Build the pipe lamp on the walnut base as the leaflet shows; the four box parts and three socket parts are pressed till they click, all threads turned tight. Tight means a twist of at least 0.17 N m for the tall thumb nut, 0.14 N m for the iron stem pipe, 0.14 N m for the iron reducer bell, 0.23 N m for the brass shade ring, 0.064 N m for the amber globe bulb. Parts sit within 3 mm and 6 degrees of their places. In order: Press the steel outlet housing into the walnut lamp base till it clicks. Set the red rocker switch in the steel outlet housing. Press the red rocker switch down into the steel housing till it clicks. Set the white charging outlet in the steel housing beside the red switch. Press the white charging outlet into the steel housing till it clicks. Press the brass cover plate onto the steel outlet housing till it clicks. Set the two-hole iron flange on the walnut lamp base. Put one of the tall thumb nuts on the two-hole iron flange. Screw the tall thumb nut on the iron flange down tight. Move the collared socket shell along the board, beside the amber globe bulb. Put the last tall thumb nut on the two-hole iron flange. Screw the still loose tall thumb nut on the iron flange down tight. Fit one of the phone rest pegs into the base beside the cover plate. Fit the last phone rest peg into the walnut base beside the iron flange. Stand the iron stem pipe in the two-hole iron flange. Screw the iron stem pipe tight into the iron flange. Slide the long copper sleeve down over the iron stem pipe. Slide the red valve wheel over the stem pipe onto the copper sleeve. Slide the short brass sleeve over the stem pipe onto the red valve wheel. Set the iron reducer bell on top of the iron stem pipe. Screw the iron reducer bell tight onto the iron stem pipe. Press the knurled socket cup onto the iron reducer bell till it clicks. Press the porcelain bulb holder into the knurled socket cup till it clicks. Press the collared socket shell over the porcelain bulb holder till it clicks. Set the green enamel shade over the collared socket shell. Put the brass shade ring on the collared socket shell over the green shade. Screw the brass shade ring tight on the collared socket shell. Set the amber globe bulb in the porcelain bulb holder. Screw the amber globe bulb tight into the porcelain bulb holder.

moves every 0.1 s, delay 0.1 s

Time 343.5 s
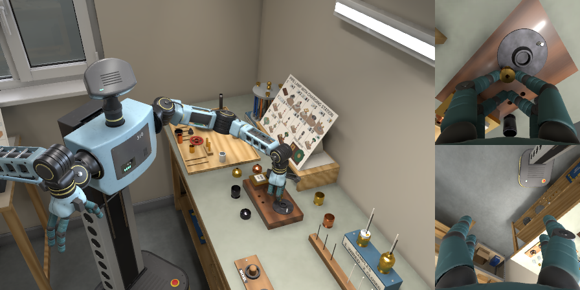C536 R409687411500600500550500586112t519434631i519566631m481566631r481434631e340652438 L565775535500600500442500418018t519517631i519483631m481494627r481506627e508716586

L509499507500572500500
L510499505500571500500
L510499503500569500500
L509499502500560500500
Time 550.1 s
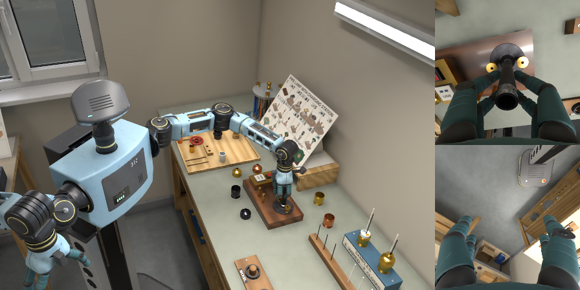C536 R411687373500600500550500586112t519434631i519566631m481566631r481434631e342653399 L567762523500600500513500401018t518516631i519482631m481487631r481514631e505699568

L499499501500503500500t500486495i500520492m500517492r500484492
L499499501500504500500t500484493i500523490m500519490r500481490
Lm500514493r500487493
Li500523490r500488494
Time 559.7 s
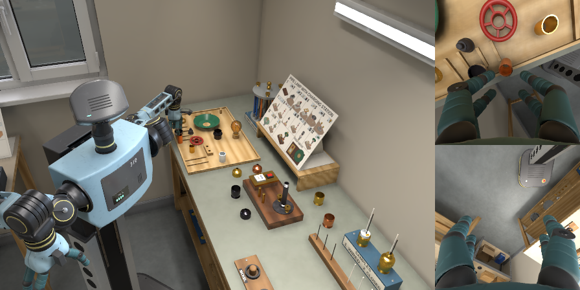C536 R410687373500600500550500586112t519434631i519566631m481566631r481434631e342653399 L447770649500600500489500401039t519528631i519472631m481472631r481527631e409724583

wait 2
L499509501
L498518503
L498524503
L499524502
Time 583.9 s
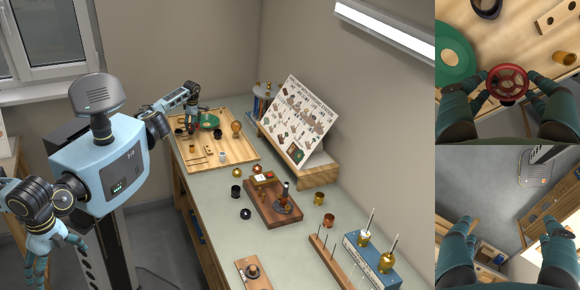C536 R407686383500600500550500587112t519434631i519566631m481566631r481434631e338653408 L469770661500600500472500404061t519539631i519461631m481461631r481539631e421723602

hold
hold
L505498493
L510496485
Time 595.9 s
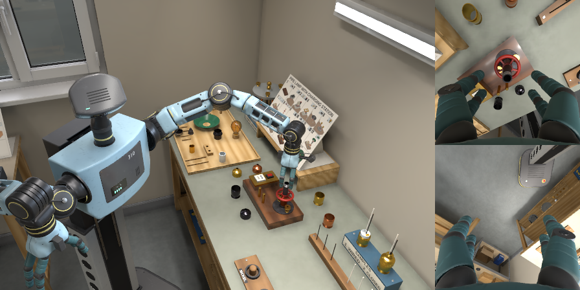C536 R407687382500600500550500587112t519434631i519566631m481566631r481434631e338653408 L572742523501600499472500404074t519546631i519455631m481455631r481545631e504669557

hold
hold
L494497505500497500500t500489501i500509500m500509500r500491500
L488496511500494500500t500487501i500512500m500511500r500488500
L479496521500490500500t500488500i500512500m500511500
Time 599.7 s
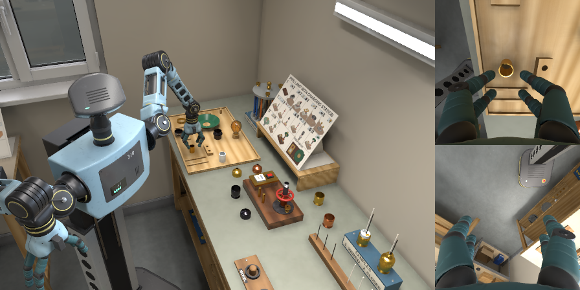C536 R407687383500600500550500587112t519434631i519566631m481566631r481434631e338653408 L471774624500600500595500532038t519527631i519473631m481473631r481527631e439655599

L501500499
hold
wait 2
L499509499500499500500
L497518498
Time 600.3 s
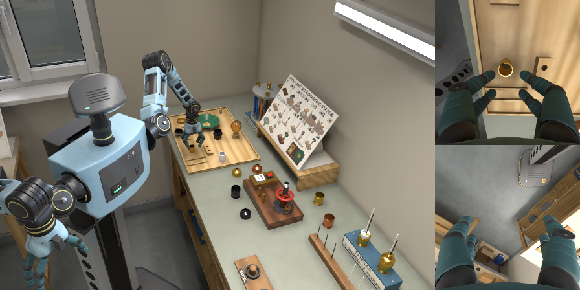C536 R407687383500600500550500587112t519434631i519566631m481566631r481434631e338653408 L471775624500600500595500532038t519527631i519473631m481473631r481527631e439655599

L497524498
L498524498
L500518499
L500511500
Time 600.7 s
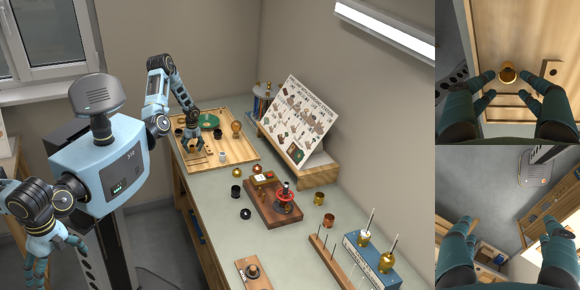C536 R407687383500600500550500587112t519434631i519566631m481566631r481434631e338653408 L470782624500600499595500532038t519527631i519473631m481473631r481527631e442659602

L500505500e501504502
Le499502501
hold
hold
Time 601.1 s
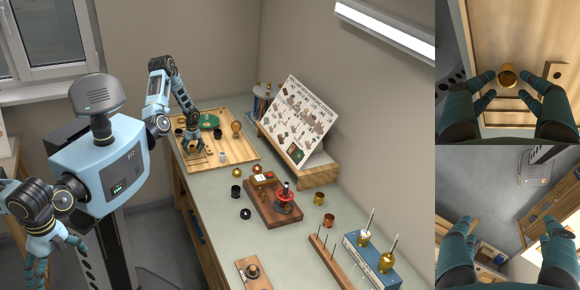C536 R407687383500600500550500587112t519434631i519566631m481566631r481434631e338653408 L470784624500600500595500532038t519527631i519473631m481473631r481527631e443661603

hold
Lt500488500i500512500m500512500r500488500
hold
Lt500496500i500503500m500503500r500497500
Lt500497498i500508497m500507497r500493497
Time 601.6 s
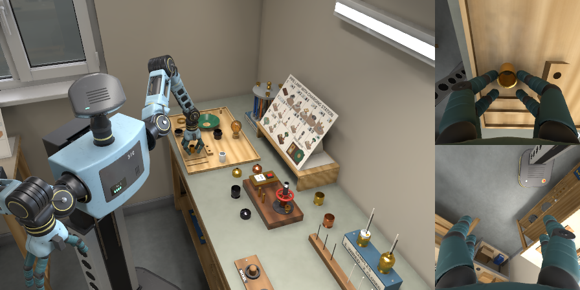C536 R407687383500600500550500587112t519434631i519566631m481566631r481434631e338653408 L470784624500600500595500532025t519520631i519479632m481480631r481520631e443661603

Lt500491496i500517493m500514494r500487494
Lt500486494i500524490m500521491r500479491
Li500522491m500516493r500484493
Lt500487496i500519493m500507497r500492497
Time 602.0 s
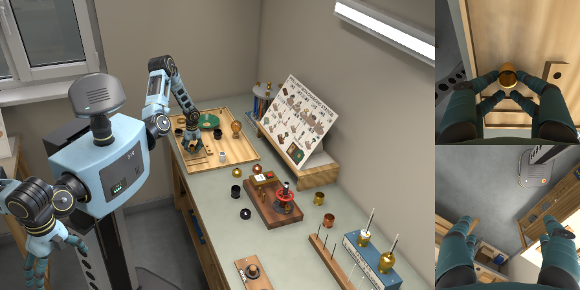C536 R407687383500600500550500587112t519434631i519566631m481566631r481434631e338653408 L470784624500600500595500532022t519519630i519481630m481494626r481506626e443661603

L500495499t500492498i500513496m500499501r500501501
L500487499t500494499i500510497m500497502r500503502
L504479495
L512473487i500511497
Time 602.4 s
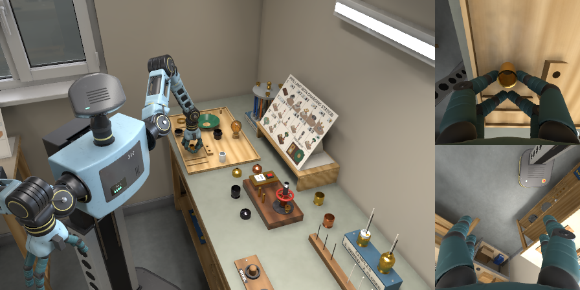C536 R407687383500600500550500587112t519434631i519566631m481566631r481434631e338653408 L470782624500600500595500532023t519519631i519480631m481492627r481508627e442658601

L523470476
L534468464t500492498i500512497m500501500r500499500
L543469455t500491497i500515495m500503499r500497499e519476479
L550471448t500489497i500517494m500505498r500495498e523479479
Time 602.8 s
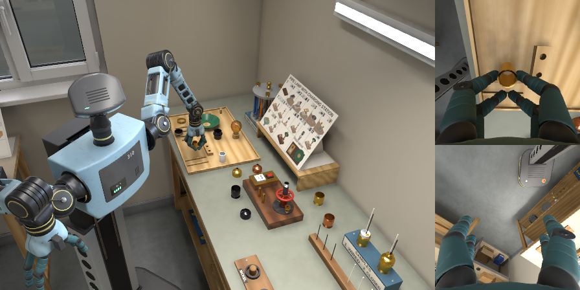C536 R407687383500600500550500587112t519434631i519566631m481566631r481434631e338653408 L478772616500600500595500532023t519519631i519480631m481492628r481508628e446650595

L554474444t500488496i500519493m500506497r500494497e526483480
L556476442t500487495i500521491m500508496r500492496e529487481
L556478441t500486494i500524490m500509495r500491495e529491483
L557479440e527497488
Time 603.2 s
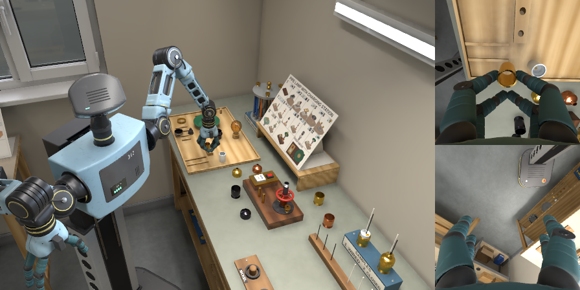C536 R407687382500600500550500587112t519434631i519566631m481566631r481434631e338653408 L493764600499600501595500532022t519519631i519480631m481494627r481506627e453645590

L556479440t500486495e521508500
L557479440e518519512
L557478441e523524514
L558477442
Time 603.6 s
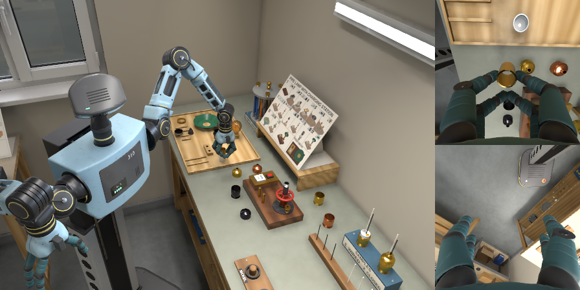C536 R407687382500600500550500587112t519434631i519566631m481566631r481434631e338653408 L514757578499600501595501532022t519518630i519480631m481494627r481506626e463648589

L558477442
L558477441
L557478440
L557477441e547514470
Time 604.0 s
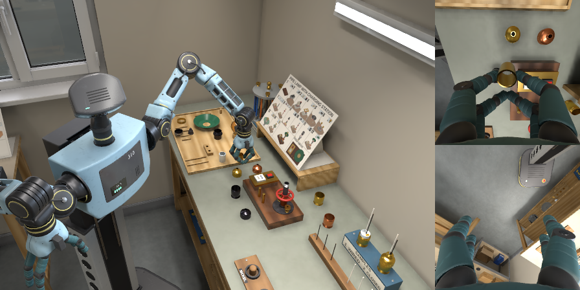C536 R407687383500600500550500587112t519434631i519566631m481566631r481434631e338653408 L531750561499600501595500532022t519518630i519480631m481494627r481506626e474653588

L556477442e546509459
L556477442
L554479443
L551481446e537516450
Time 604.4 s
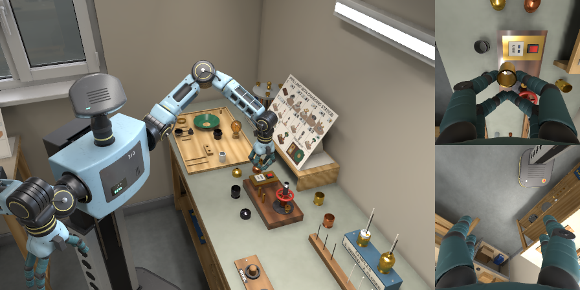C536 R407687382500600500550500587112t519434631i519566631m481566631r481434631e338653408 L552742540499600501595501532022t519518630i519480631m481494627r481506626e493657571

L546484451e532522454
L541487457e527525458
L534491464e522524461
L527495472
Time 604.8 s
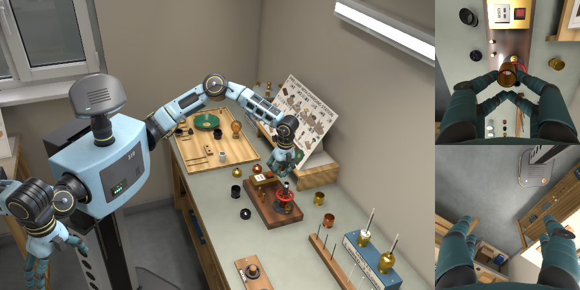C536 R407687382500600500550500587112t519434631i519566631m481566631r481434631e338653408 L566737525499600501595501532022t519518630i519480631m481494627r481506626e501663559

L519501480
L511507489
L504509496
hold
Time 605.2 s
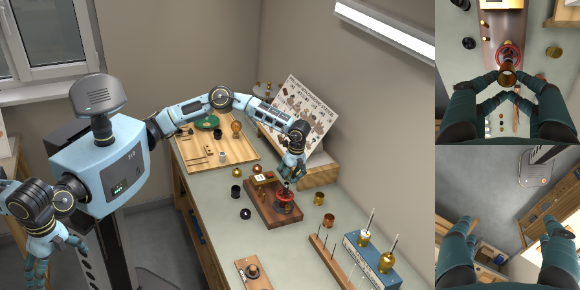C536 R407687382500600500550500587112t519434631i519566631m481566631r481434631e338653408 L574737517499600500595501532022t519518630i519480631m481494627r481506626e505669549

hold
hold
hold
hold
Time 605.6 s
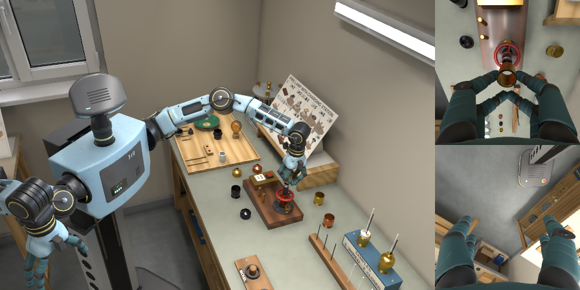C536 R407687382500600500550500587112t519434631i519566631m481566631r481434631e338653408 L574739517500600500595500532022t519518630i519480631m481494627r481506626e506669549

hold
hold
L498499501
L498499502
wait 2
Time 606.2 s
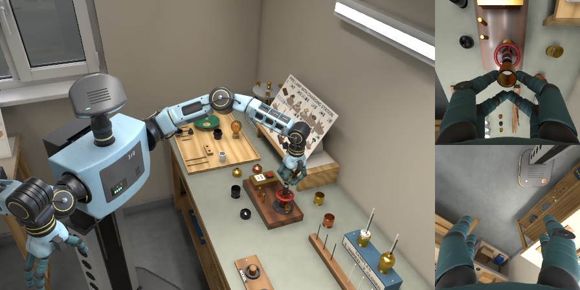C536 R407687382500600500550500587112t519434631i519566631m481566631r481434631e338653408 L574739517500600500595500532022t519518630i519480631m481494627r481506626e506669549

hold
L499491500
L499482500
L499473500
L498470501
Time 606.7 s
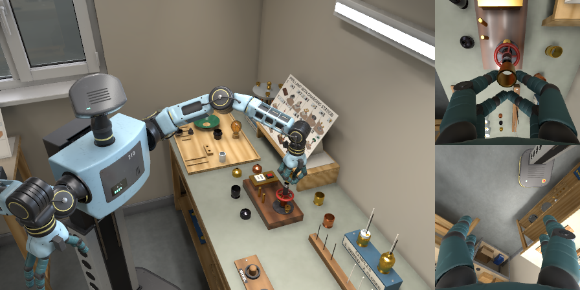C536 R407687382500600500550500587112t519434631i519566631m481566631r481434631e338653408 L574736517500600500595500532022t519518630i519480631m481494627r481506626e505668549

L498472501e498496500
L498478501e499499501
L499487501e501502501
L499493501t500487496i500524489
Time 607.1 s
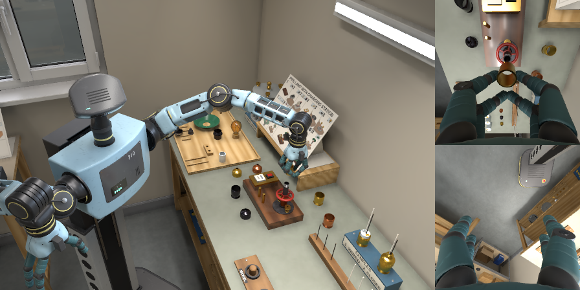C536 R407687382500600500550500587112t519434631i519566631m481566631r481434631e338653408 L574728517500600500595500532022t519518630i519480631m481494627r481506626e504666550

hold
hold
hold
hold
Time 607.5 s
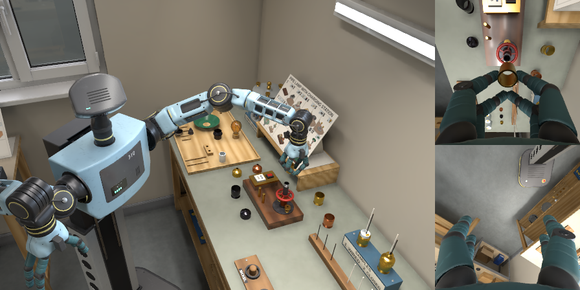C536 R407687382500600500550500587112t519434631i519566631m481566631r481434631e338653408 L574727517500600500595500532022t519519631i519481631m481494627r481506626e504666550

L499507500
L499514500
L499523501
L499526501
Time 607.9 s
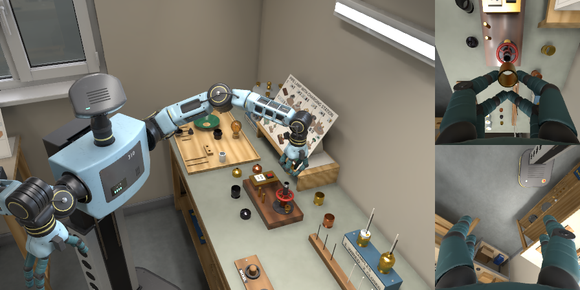C536 R407687382500600500550500587112t519434631i519566631m481566631r481434631e338653408 L574729517500600500595500532022t519519631i519481630m481494627r481506626e505668550

L499526501
L498522501
L498515501
hold
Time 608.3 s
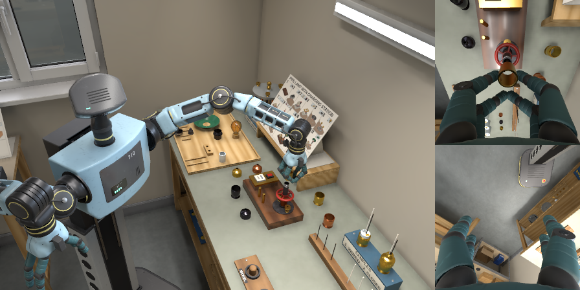C536 R407687382500600500550500587112t519434631i519566631m481566631r481434631e338653408 L574737517500600500595500532022t519519631i519481630m481494627r481506626e506670550

L499502500t500490497i500516494m500502499r500498499
L499500500t500494499i500510497m500496502r500504502
Lt500494498m500497501
hold
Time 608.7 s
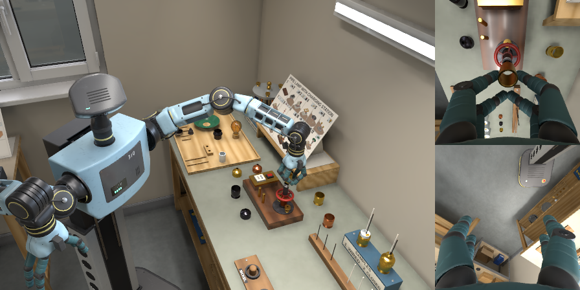C536 R407687382500600500550500587112t519434631i519566631m481566631r481434631e338653408 L574739517500600500595500532023t519520631i519481631m481492627r481508627e506670550

Lr500501500
hold
L497500502500500496500
L494501504500500490500
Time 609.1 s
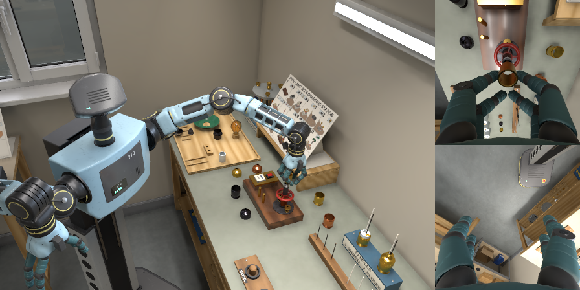C536 R407687382500600500550500587112t519434631i519566631m481566631r481434631e338653408 L574739517500600500595500532023t519520631i519481631m481491628r481509628e506670551

L491501506499500485500
L489502506498500482500t500492498i500512496m500501500r500499500
L490502504498500484500t500491497i500514495m500503499r500497499
L493503502t500489497i500517494m500505498r500494498
